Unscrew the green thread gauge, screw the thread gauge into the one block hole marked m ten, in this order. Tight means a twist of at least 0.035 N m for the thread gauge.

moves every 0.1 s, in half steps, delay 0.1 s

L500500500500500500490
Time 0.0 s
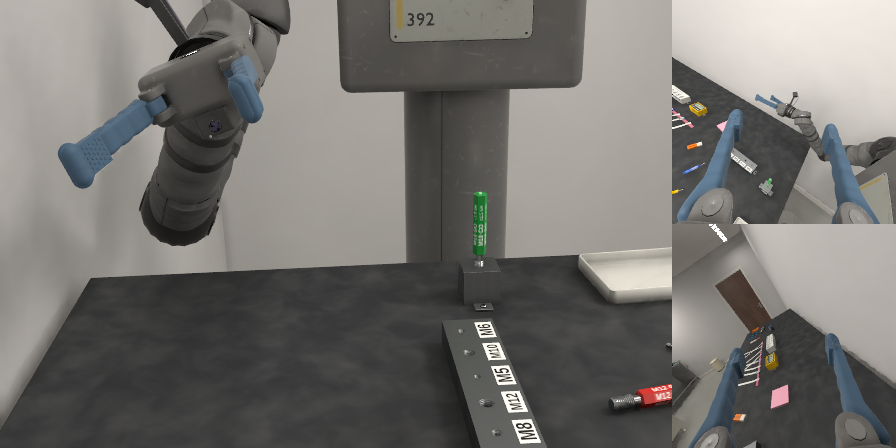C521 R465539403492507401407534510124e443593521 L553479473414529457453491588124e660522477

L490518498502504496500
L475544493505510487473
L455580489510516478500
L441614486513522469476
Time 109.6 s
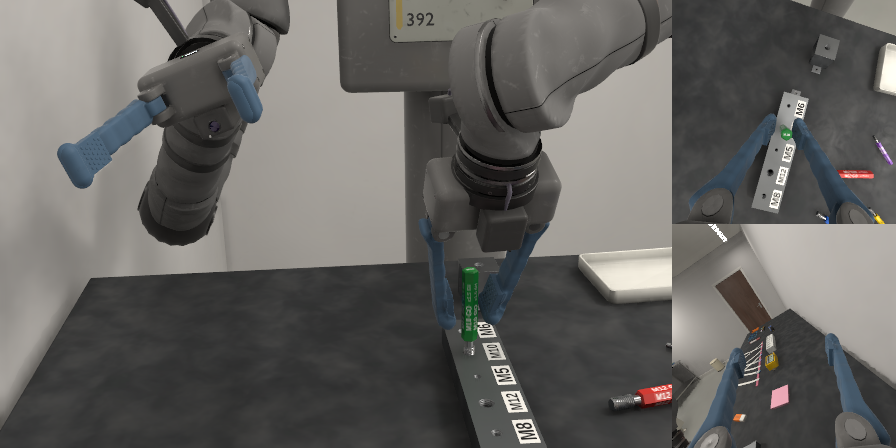C521 R465539403492507401407534510124e443592521 L525591433490591539597500524025e598507453

L493498495500364500500
L493498495501360501500
L495496494500366503500
L496498496501372504500
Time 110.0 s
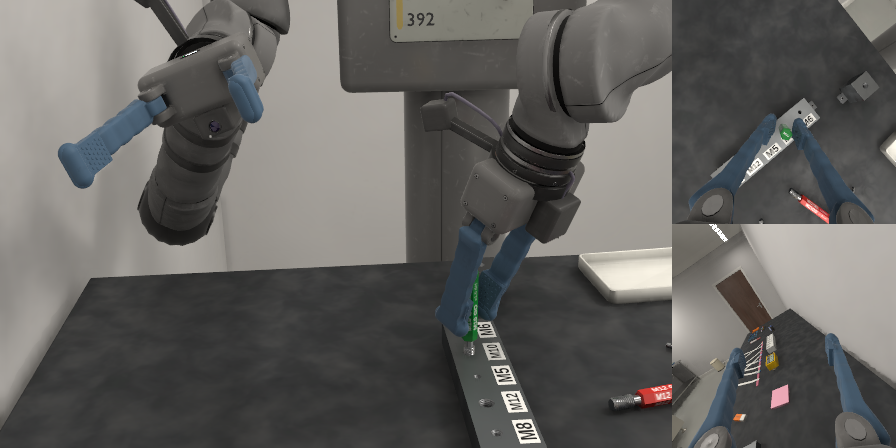C521 R465539403492507401407534510124e443592521 L524591432469592523559500580025e616506455

L496498496501378504500
L497498497501382504500
L499496496501384501500e517464509
L500498497501386501500
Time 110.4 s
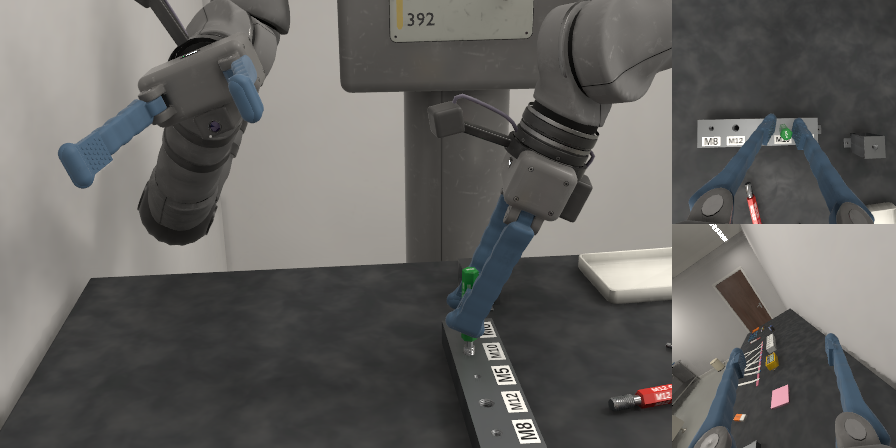C521 R465539403492507401407534510124e443592521 L524591431460592499499501600025e624501457

L500498494501384501500
L500500494500382503500
L503498494499374501500
L506500495499362501500
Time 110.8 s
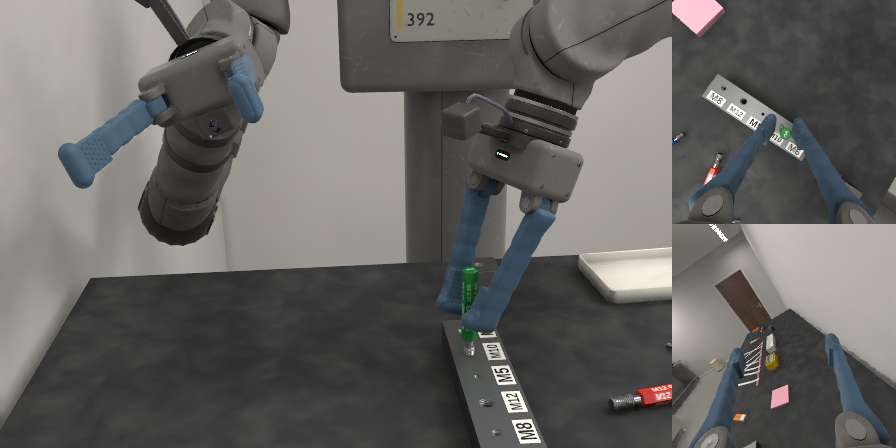C521 R465539403492507401407534510124e443593521 L524591430467592477442500582025e620497457

L506498495499352501500
L506498495497344500500e376494486
L507498496497342500500e366498489
L508498500499340499500
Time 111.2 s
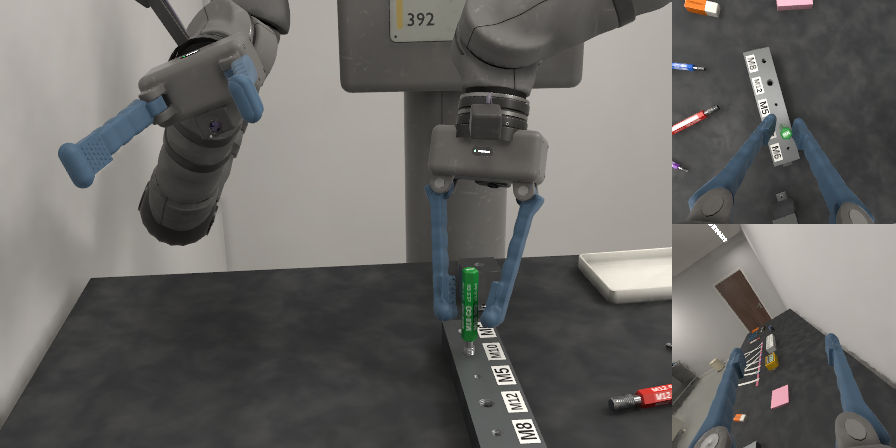C521 R465539403492507401407534510124e443593521 L525591429492592461402499519025e604497455

L508498503499340499500
L508498506499342499500
L505500509500354497500
L502500509500378497500
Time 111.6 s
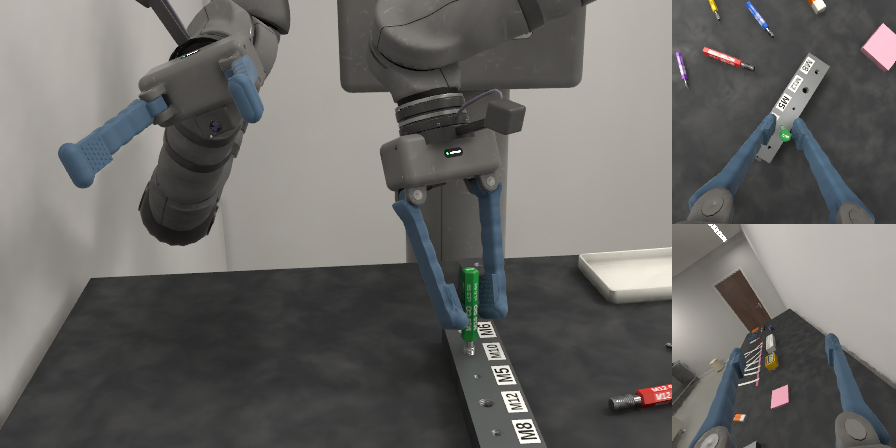C521 R465539403491507401407534511124e443593521 L526590429524592468420499440025e586500455

L501500507500412497484
L500498506499448499500
hold
hold
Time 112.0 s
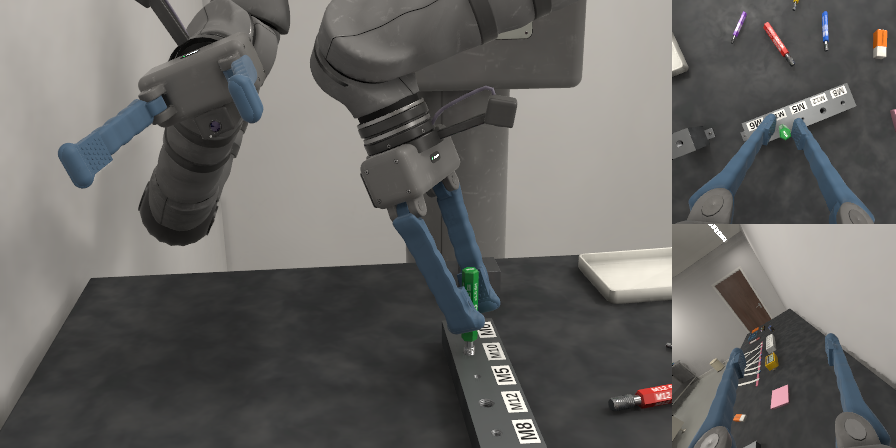C521 R465539403492507401407534510124e443593521 L527590430537591482456500410025e580503455

hold
hold
hold
hold
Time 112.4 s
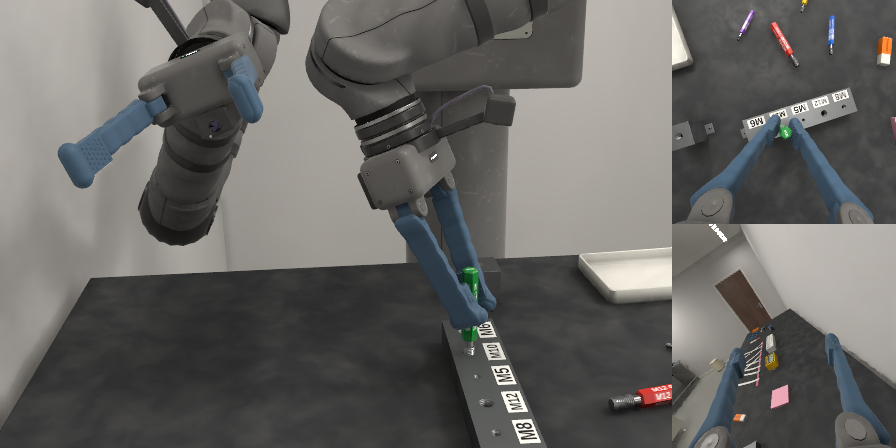C521 R465539403492507401407534510124e443592521 L527590430537591483458500409012e580503455

L500500500500516500500
L500500497500542500500
L499500496500578500500
L497502494500612500500
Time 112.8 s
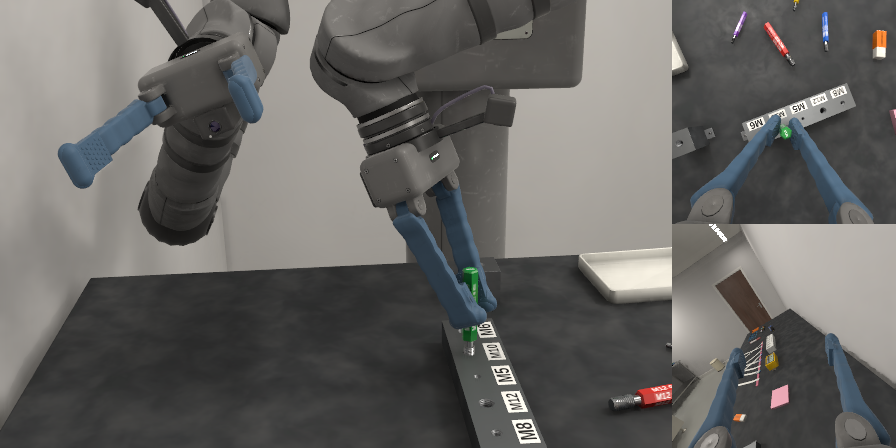C521 R465539403492507401407534510124e443592521 L526590430534591476443500417011e582501455

L495502494501636499500
L493502495501648499500
L492502497501654499500
L493502498501656499500
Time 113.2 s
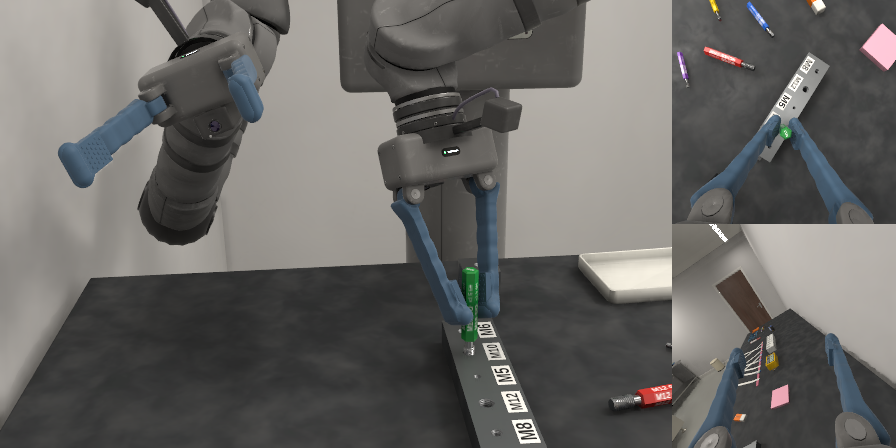C521 R465539403492507401407534510124e443592521 L526590430509591460403500477011e596497454

L492502500500658500500
L491502502500658500500e625500516
L493500504500652500500e605496518
L494500505500640500500e578490518
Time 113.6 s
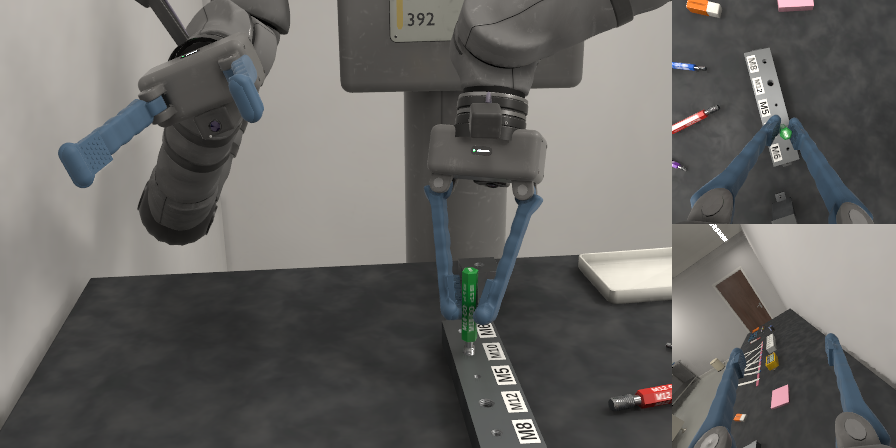C521 R465539403492507401407534510124e443592521 L524591430477592467417500556011e615497456

L494500505499628501500e556496514
L497500506499620501500
L497500506499614501500
L497500506499612501500
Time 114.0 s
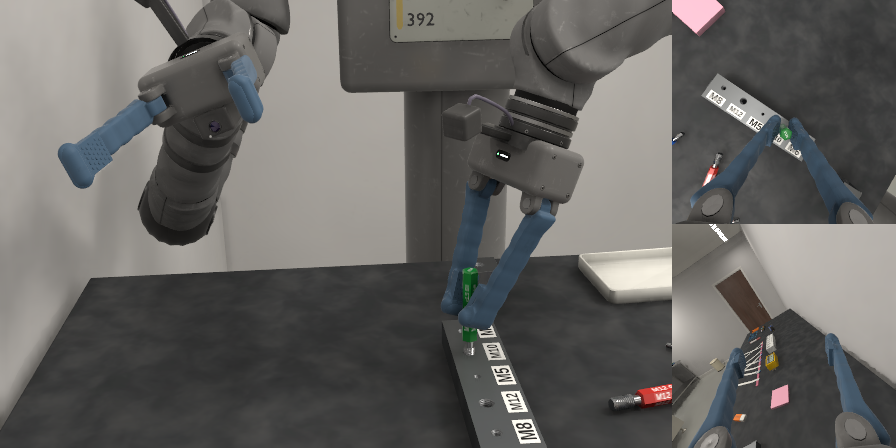C521 R465539403492507401407534510124e443592521 L524591431462592488469499595011e623497458

L498500507499610501500
L500500506500612503500
L500500506500616503500
L501500507500620503500
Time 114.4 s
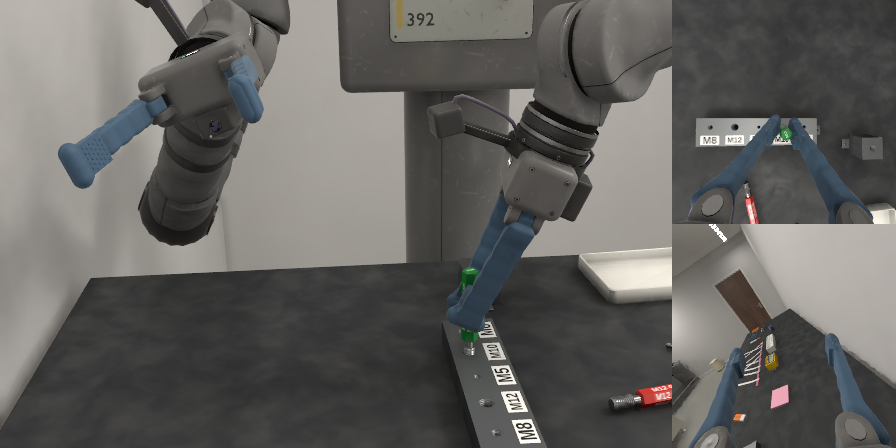C521 R465539403492507401407534510124e443593521 L524591431462592512527499596012e620504456

L503500506500618503500
L503500506500602503500
L503500503500586503500
L503500503499572501500
